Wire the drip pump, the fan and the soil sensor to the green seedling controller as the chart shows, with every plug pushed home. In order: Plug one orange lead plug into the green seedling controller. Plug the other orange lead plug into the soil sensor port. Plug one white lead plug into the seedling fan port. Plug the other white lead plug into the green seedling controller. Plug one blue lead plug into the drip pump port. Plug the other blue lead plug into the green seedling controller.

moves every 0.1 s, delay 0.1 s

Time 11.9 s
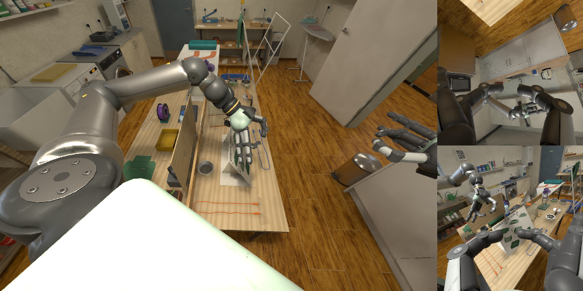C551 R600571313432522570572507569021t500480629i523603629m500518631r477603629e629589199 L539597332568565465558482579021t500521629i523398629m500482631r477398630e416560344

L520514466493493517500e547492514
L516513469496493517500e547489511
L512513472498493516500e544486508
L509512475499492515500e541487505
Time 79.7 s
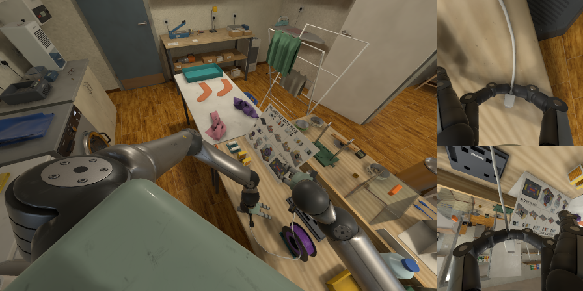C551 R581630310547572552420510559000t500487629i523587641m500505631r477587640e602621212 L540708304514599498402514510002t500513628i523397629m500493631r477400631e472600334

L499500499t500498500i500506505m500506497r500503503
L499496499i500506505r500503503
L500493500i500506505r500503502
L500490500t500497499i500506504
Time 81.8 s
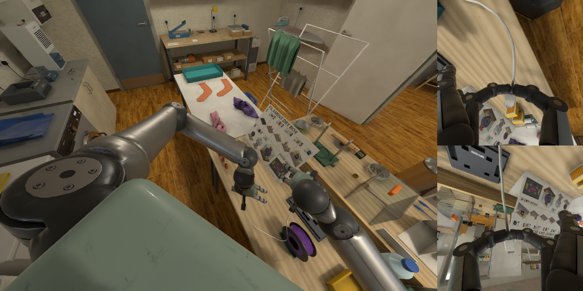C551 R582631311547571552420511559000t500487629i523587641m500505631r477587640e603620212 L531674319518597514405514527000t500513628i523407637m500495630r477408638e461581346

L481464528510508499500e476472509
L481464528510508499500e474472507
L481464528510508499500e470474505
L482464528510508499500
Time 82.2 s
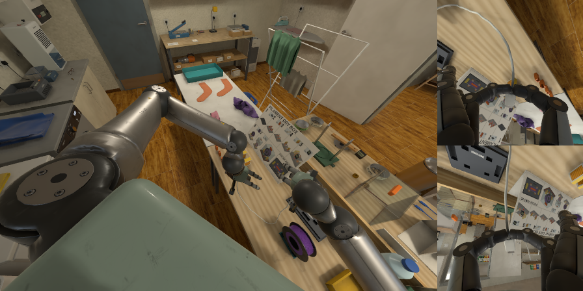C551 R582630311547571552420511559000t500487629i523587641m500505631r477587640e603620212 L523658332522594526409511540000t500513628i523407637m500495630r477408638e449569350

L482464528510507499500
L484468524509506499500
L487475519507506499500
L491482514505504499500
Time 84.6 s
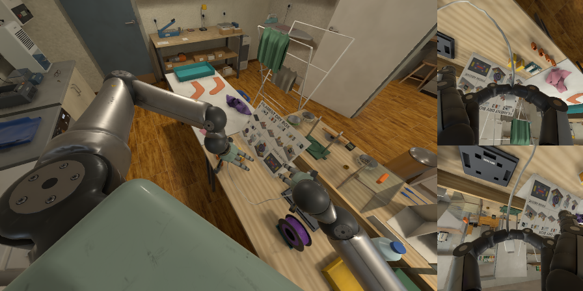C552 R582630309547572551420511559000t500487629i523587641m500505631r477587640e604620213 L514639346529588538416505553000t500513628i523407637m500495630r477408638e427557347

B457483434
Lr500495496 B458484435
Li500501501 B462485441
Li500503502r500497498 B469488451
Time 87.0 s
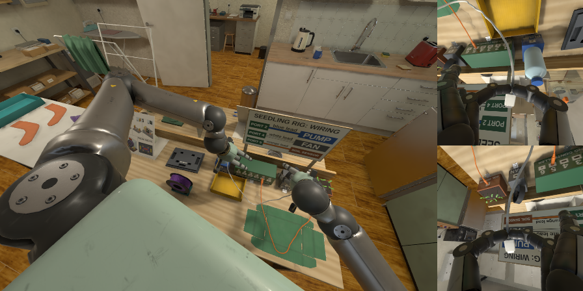C551 R581630311547571552420511559000t500487629i523587641m500505631r477587640e603620212 L514639348529588539415504553000t500513628i523413640m500495630r477413641e429557349

hold
hold
hold
hold
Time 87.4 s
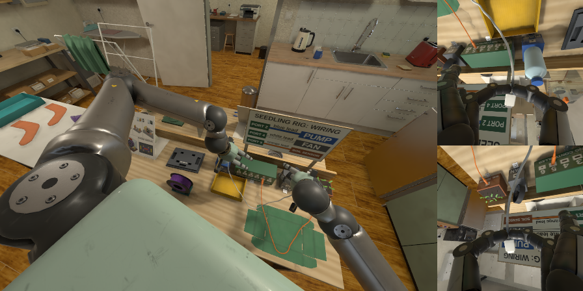C551 R582630311547571552420511559000t500487629i523587641m500505631r477587640e603620212 L514639348528588539416504553000t500513628i523413640m500495630r477413641e429557349

hold
hold
hold
hold
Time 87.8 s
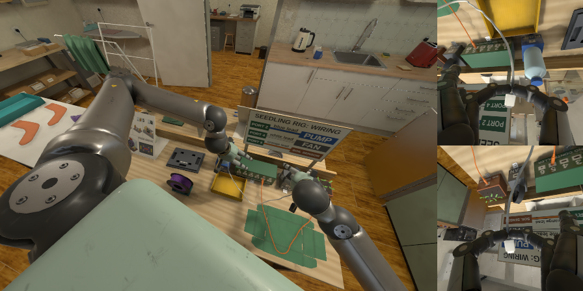C551 R582630311548571552420511559000t500487629i523587641m500505631r477587640e604620212 L514639348529588539416504553000t500513628i523413640m500495630r477413641e430557349

hold
hold
hold
hold
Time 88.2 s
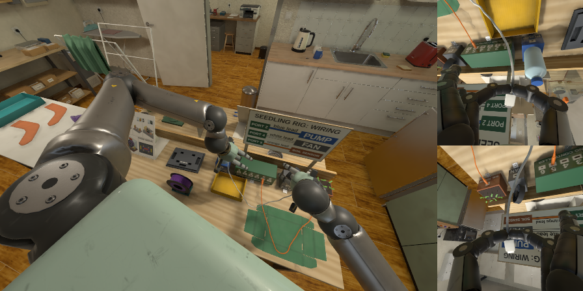C551 R582630311547571552420511559000t500487629i523587641m500505631r477587640e603620212 L514639348529588539416504553000t500513628i523413640m500495630r477413641e429557349

hold
L503504497499500500500
L507510495497499501500
L512518492495498501500
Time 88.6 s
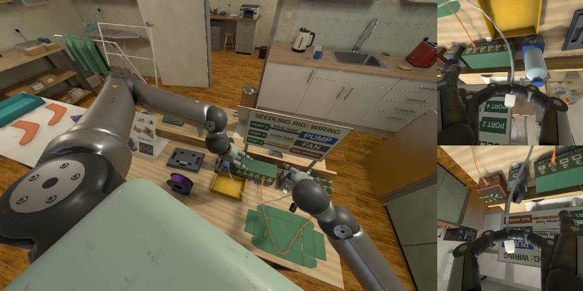C551 R582630311548571552420511559000t500487629i523587641m500505631r477587640e603620212 L515640347528588538415505553000t500513628i523413640m500495630r477413641e430557349

L517525490493497502500
L522533487491497503500
L525539485490496503500
L526541484490496502500
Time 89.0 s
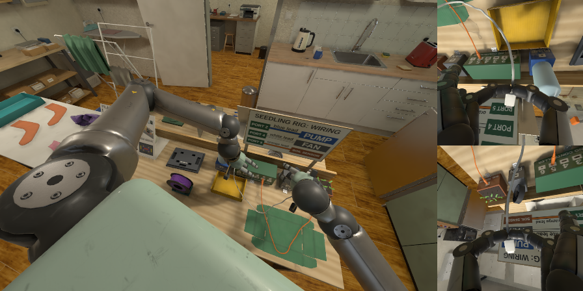C551 R582630311548571552420511559000t500487629i523587641m500505631r477587640e603620212 L523653343524593528413507549000t500513628i523413640m500495630r477413641e440563350

L527541484489496502500i500499500r500499499e533522497
L527541483489496502500i500498499r500498499
L526540484489496502500i500497499r500497498
L526540484489496502500i500497498r500497498
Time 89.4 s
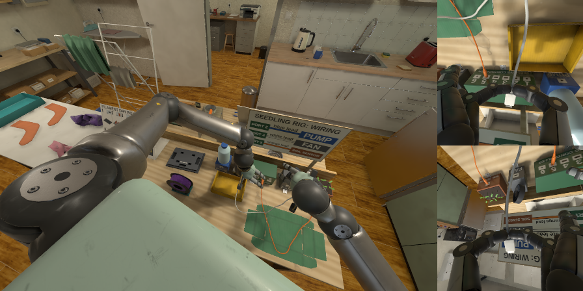C551 R582630311548571552420511559000t500487629i523587641m500505631r477587640e603620212 L535672336518597514410511541000t500513628i523412639m500495630r477412640e455574349

L525539485490496502500i500497498r500497498
L522535487491497502500r500497498
L519529489493497502500i500498499
L513520492495498501500i500498499r500498499
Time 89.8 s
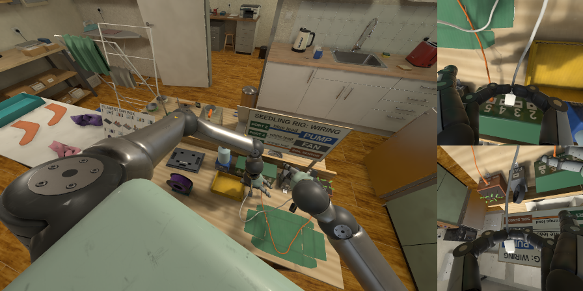C551 R582630311547571552420511559000t500487629i523587641m500505631r477587640e603620212 L546689330514599500407513534000t500513628i523408637m500495630r477408638e468585343

L507512495497499500500e512505494
L503505497498499500500
hold
hold
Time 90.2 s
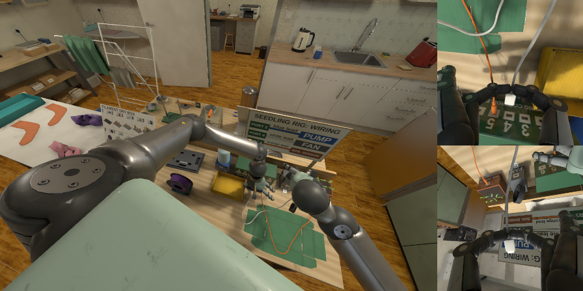C551 R582631311547571552420511559000t500487629i523587641m500505631r477587640e603620212 L549694328513599495406514532000t500513628i523407637m500495630r477407637e474588340

Lr500499499
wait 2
L499499500
L499500501
hold
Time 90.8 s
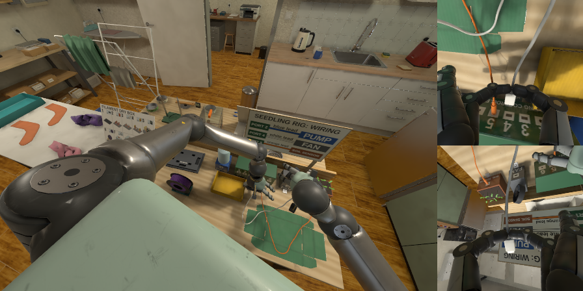C551 R582631311547571552420511559000t500487629i523587641m500505631r477587640e603620212 L549694328513599495406514532000t500513628i523407637m500495630r477406636e474588340

L499499499
hold
hold
hold
L502501509502500501500
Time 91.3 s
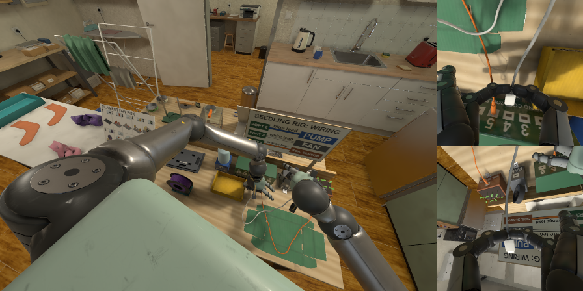C551 R582631311547571552420511559000t500487629i523587641m500505631r477587640e603620212 L549694328513599495406514532000t500513628i523407637m500495630r477406636e474588340

L505503517503500502500
L506503519502500503500
L505503516502500503500
L503502510
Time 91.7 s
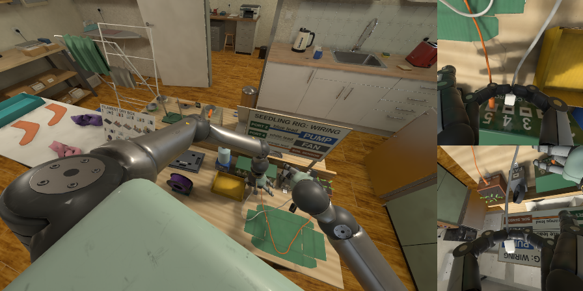C551 R582631311547571552420511559000t500487629i523587641m500505631r477587640e603620212 L551695335510600498406510532000t500513628i523407637m500495630r477406636e478588339

L501502505
L501502503
L501502503
L500500503
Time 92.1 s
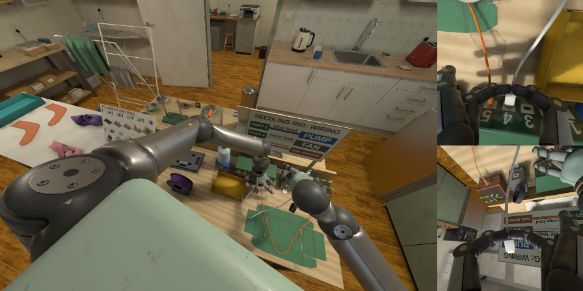C551 R582631311547571552420511559000t500487629i523587641m500505631r477587640e603620212 L552697338509600499406509532000t500513628i523407637m500495630r477406636e481588338

L500498503
L500497502
Lm500506497r500501501
Lt500496499i500501501r500502502
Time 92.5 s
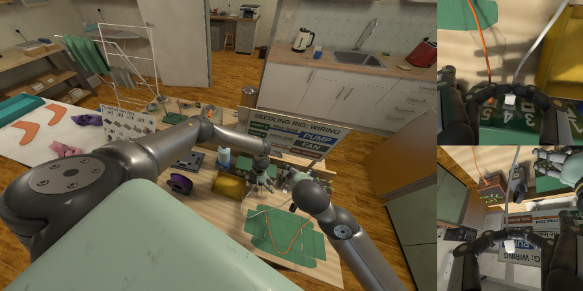C551 R582631311547571552420511559000t500487629i523587641m500505631r477587640e603620212 L552697339509600499406509532000t500513628i523407637m500495630r477406636e481588338

Lt500496498i500503502m500507496r500503502
L500499501t500495498m500508496r500501501
L501499504t500494497i500501501m500509494r500499499
L502498507i500502501m500510494r500500499
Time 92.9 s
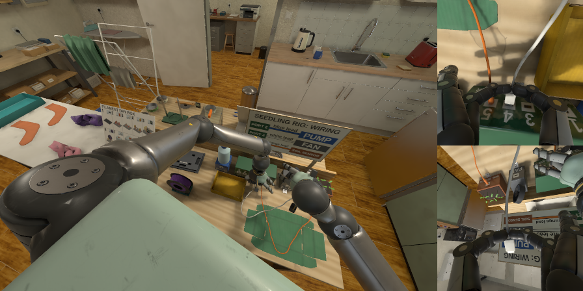C551 R582631311547571552420511559000t500487629i523587641m500505631r477587640e603620212 L552697339509600499406509532000t500512628i523409638m500495631r477407637e481588338

L503497510t500493497i500501500m500511494r500499499
L504496511m500512493
L503496511t500492496i500502501m500513492r500496497
L503496510
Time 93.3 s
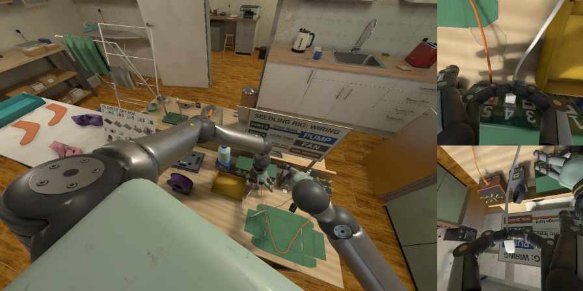C551 R582630311547571552420511559000t500487629i523587641m500505631r477587640e603620213 L553696341509600499406509532000t500512629i523410639m500495631r477409639e483588338

Lt500491495i500504502m500515490r500498498
hold
L501497507t500490494i500503502m500516489r500498499
hold
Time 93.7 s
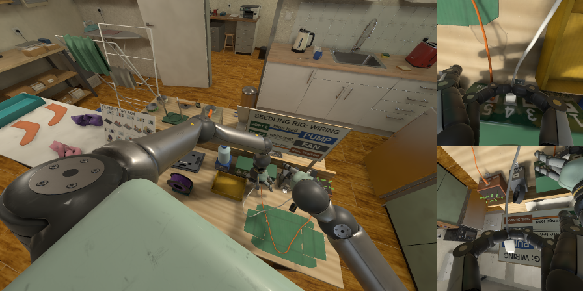C551 R582631311547571552420511559000t500487629i523587641m500505631r477587640e603620213 L553696341509600498406509532000t500512629i523414641m500495631r477411640e483588338

Lt500489493i500503502m500518487r500498498
L500498506
L500500504t500488492i500504502m500519486r500502501
L499501502t500487492m500520485r500506504
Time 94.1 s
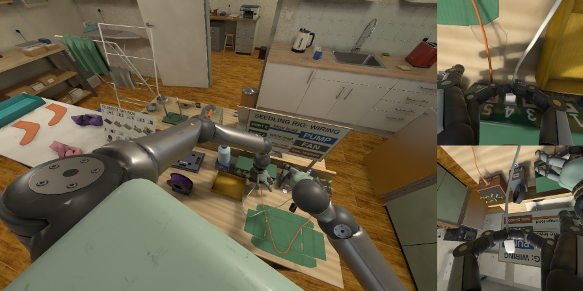C551 R582631311547571552420511559000t500487629i523587641m500505631r477587640e603620213 L553696341509600499406509532000t500512629i523417643m500495631r477410639e483588338

L499501500i500503502r500507504
L499500500
Li500503501r500503502
Li500501500r500504502
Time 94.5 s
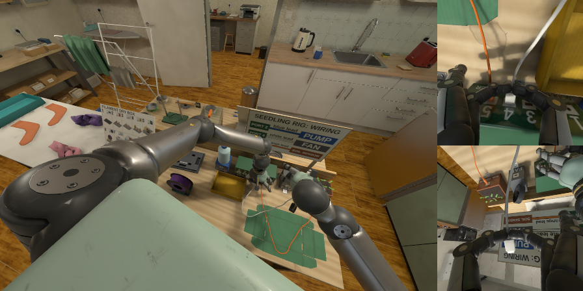C551 R582631311547571552420511559000t500487629i523587641m500505631r477587640e603620212 L553697340509600499406509532000t500512629i523421645m500495631r477416643e482588338

hold
L499499500t500487492i500501500r500501500
L499499499r500501500
L498499497r500502501
hold
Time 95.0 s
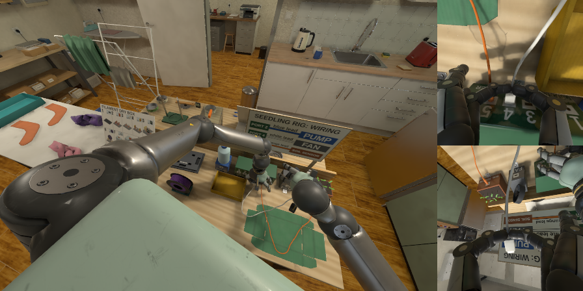C551 R582631311547571552420511559000t500487629i523587641m500505631r477587640e603620212 L553697340509600499406509532000t500512629i523423645m500495631r477420644e482588338

hold
hold
L499499499
L500499500t500488493i500499500m500519486
Lt500493495i500493497m500512491r500494497
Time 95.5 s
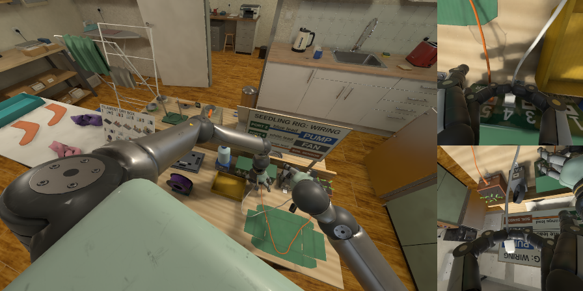C551 R581631311547571552420511559000t500487629i523587641m500505631r477587640e603620212 L553697340509600499406509532000t500511629i523423645m500495631r477421645e482588338

Lt500502499i500486492m500498497r500483490
Lt500508501i500482489m500488499r500483489
Lt500509501i500484490m500486499r500487491
Lt500508501i500490492m500488501r500489491
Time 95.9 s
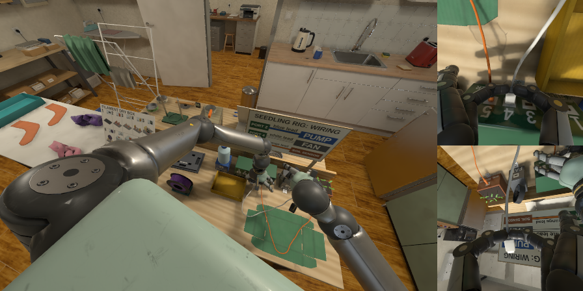C551 R582631311547571552420511559000t500487629i523587641m500505631r477587640e603620212 L553697340509600499406509532008t500515629i523407637m500489630r477406636e482588338

L499499500t500505500i500493494m500495501
Lt500501499
R499500499
R500504499499500501500 Lt500499500
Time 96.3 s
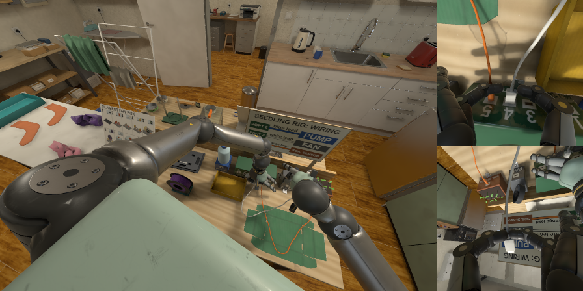C551 R581631311547571552420511559000t500487629i523587641m500505631r477587640e603620212 L553697340509600499406509532021t500520629i523398630m500481631r477398629e482588338

R501509500497499502500
R501516501495498503500 L499498499
R502523501493497504500 Lt500502500m500499500
R504531501491496506500 L499496499
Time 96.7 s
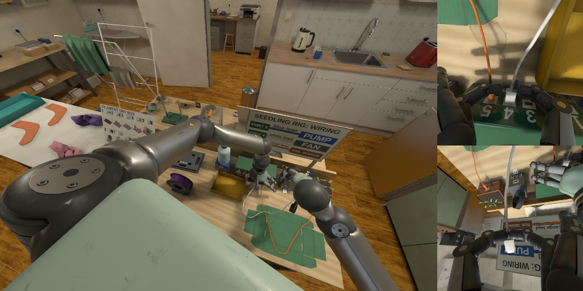C551 R582636311544576548418511556000t500487629i523587641m500505631r477587640e599623210 L553696340509600499406509532021t500520629i523398629m500481631r477398629e482588338

R506537501489496508500 L497492498
R506542501488496508500 L494488497m500499500
R505544501488495508500i500501499 L490485495501500499500
R506544502488495509500i500502498r500502499 L481483493502500498500e477490513
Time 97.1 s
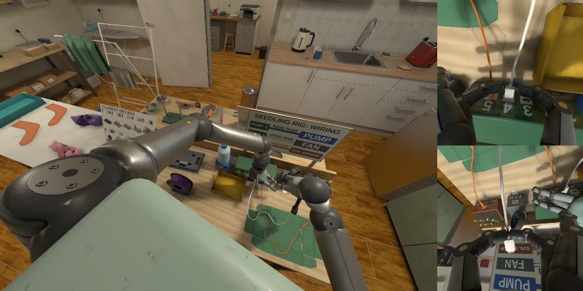C551 R585653312531588537413510549000t500487629i523587641m500505631r477587640e581633206 L551693340509600500406509532024t500522629i523398629m500480631r477398629e480587339

R506544502487495509500i500503498r500503498 L471483492503499497500
R505543502487495508500i500504498r500503498 L461486492504499496500
R505543502487495508500i500504498r500503498 L455489491505499495500
R506542502488496508500i500503498r500503498 L451491490506499495500
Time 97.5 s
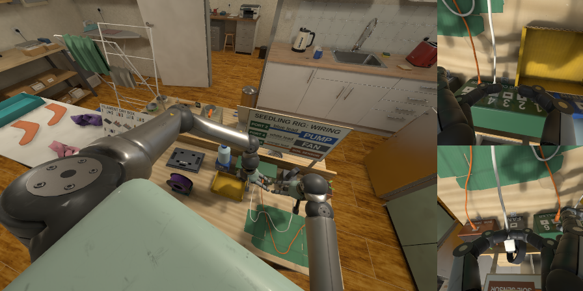C551 R587673313515597520409506540000t500487629i523591638m500505631r477590638e563637213 L538686337515599505406512532024t500522629i523398629m500480631r477397629e465583345

R505539502489496508500 L451491491507499495500
R505533501491496507500 L457492492506499496500
R504526500493497505500 L465494492504499496500e461493497
R503519500494498504500 L475495494503499497500
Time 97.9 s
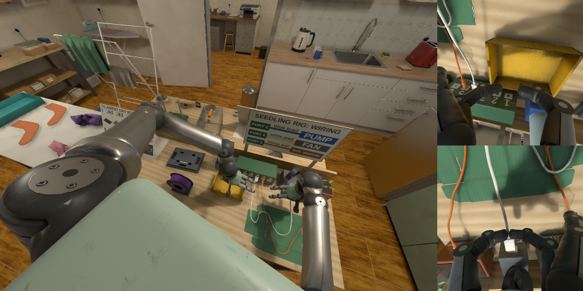C551 R590690313503600505406501534000t500487629i523593637m500505631r477592637e560635224 L519682333522597515406516531024t500522629i523398629m500480631r477397629e441581346

R502512500496499503500 L484496496502500498500
R502505499 L492499497
Ri500499500
Ri500497502r500498502
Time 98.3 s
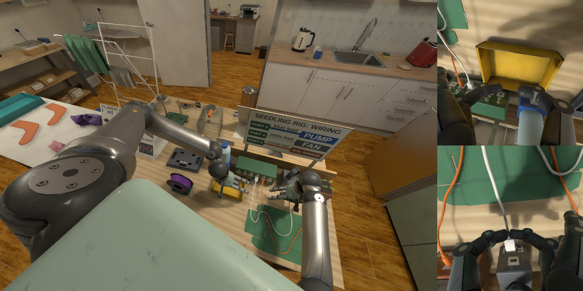C551 R590694314500600500405500532000t500487629i523593637m500505631r477592637e561634228 L513681332524596517407518532024t500522629i523398629m500480631r477397629e431579345

R500499499i500496502r500496503
Ri500496503r500495503
Rr500498501
R501499499r500498501
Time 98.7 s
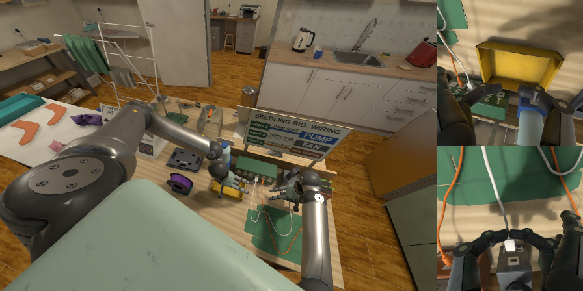C551 R590694314500600500405500532000t500487629i523589639m500505631r477588640e561634228 L513681333524596517407518532024t500522629i523398629m500480631r477397629e431579345

R502499499 L501499499
hold
hold
hold
R502501508
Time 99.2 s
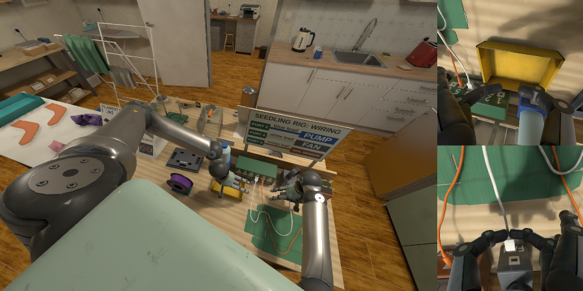C551 R591694314500600500405500532000t500487629i523588640m500505631r477588640e561634228 L513681333524596517407518532024t500522629i523398629m500480631r477397629e432579345

R504503517500499499500
R505504519
R504504516
R502503510501500500500
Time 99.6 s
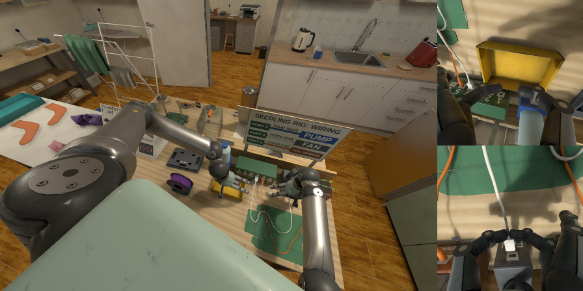C551 R592696320501600500405501532000t500487629i523587640m500505631r477588640e564631234 L513681333524596517407518532024t500522629i523398629m500480631r477397629e432579345

R501502505i500499500
R501502502
R502501502
R502499502
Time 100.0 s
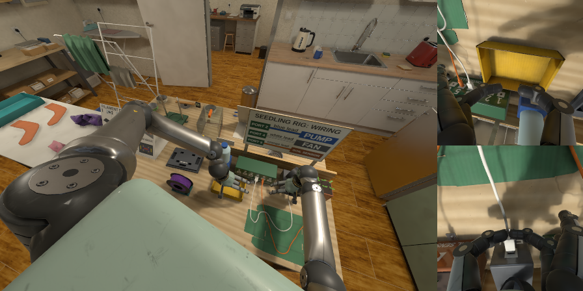C551 R593697323501600500405501532000t500487629i523586641m500505631r477588640e565629237 L513681333524596517407518532024t500522629i523398629m500480631r477397629e432579345

R501497503i500499501m500493496r500498501
Rt500505497i500497502m500492495r500496502
Rt500504498i500499501m500494496r500498501
Ri500502499r500502499
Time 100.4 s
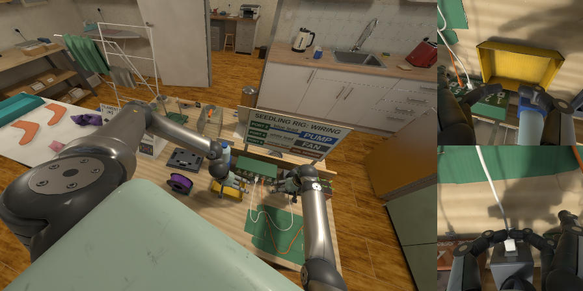C551 R593697324501600500405501532000t500487629i523586641m500505631r477586641e566629238 L513681333524596517407518532024t500522629i523398629m500480631r477397629e432579345

R501499501i500505497r500504498
Ri500505497r500505497
Ri500505497r500505497
hold
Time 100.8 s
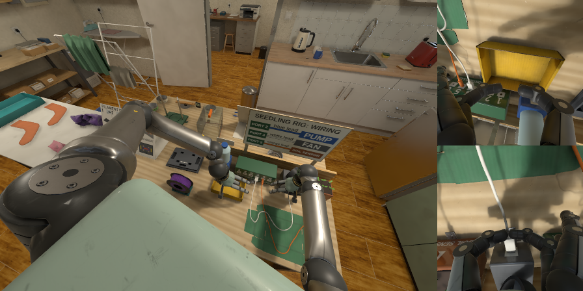C551 R593697324501600500405501532000t500487629i523589639m500505631r477589639e566629239 L513681333524596517407518532024t500522629i523398629m500480631r477397629e432579345

Ri500503498r500503498
R501498505r500502498
R502497508i500502498r500502498
R503496510i500502499m500494497
R503495511i500502499r500502499
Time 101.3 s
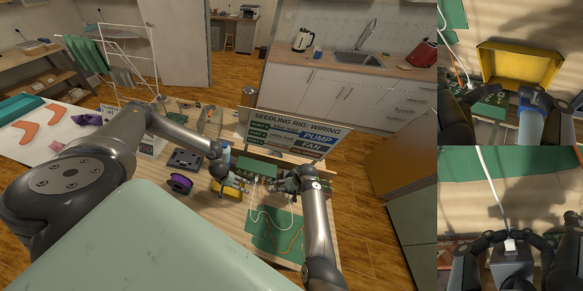C551 R594697325501600500405501532000t500487629i523593637m500505631r477593637e566628240 L513681333524596517407518532024t500522629i523398629m500480631r477397629e432579345

R503494511
R502494508
hold
hold
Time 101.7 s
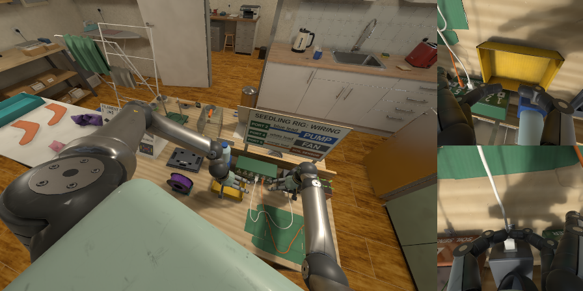C551 R594697327501600500405501532000t500487629i523595636m500505631r477595635e567627242 L513681333524596517407518532024t500522629i523398629m500480631r477397629e432579346

hold
hold
hold
hold
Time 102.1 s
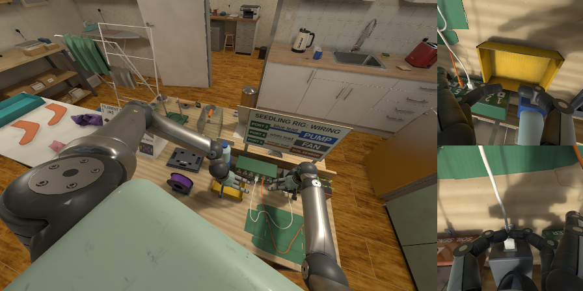C551 R594696327501600500405501532000t500487629i523595636m500505631r477595635e567627242 L513681333524596517407518532024t500522629i523398629m500480631r477397629e432579346

R502497505
R501498503
R501500500
R500500499
R500499499
